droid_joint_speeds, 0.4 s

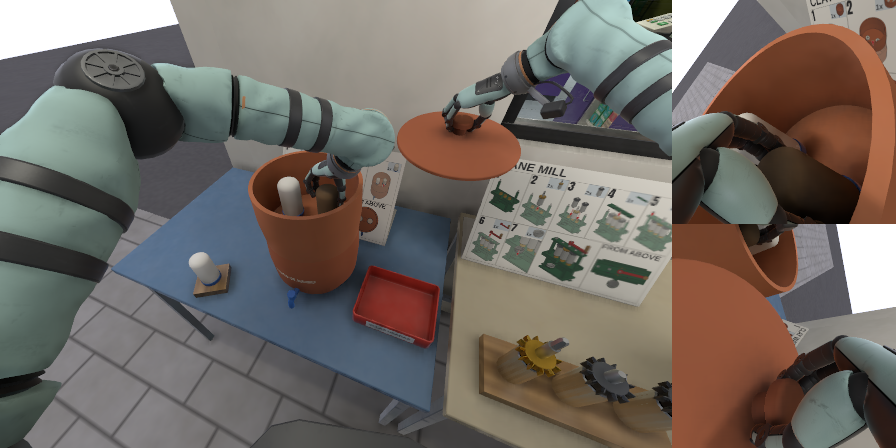R joints 96 51 -60 56 129 -78 -43, 692 -182 417, 43 -6 -90, 15 99 0, 23, tips 13 19 104, 18 55 105, 3 54 105. L joints 118 31 -106 79 124 -110 164, 575 90 297, 0 1 -100, -49 -87 -1, 57, tips 13 -4 104, 18 -74 105, 3 -74 105. Torso joints 229. Base. Head 8 38. Camera 157 8 654, 68 11 -72, 13 -99 -2

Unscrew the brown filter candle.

[0.00, 0.00, 0.00, -0.01, 0.01, 0.00, -0.01, 0.91, 0.000, 0.000, 0.000, 0.000, 0.000, 0.000, 0.000, 0.000, 0.000, -0.49, 0.70, 0.62, 0.78, -1.34, 0.95, -1.99, 0.28, 0.000, 0.000, 0.000, 0.000, 0.000, 0.000, 0.000, 0.000, 0.000, 0.000, 0.000, 0.000, 0.000, 0.00, 0.00]
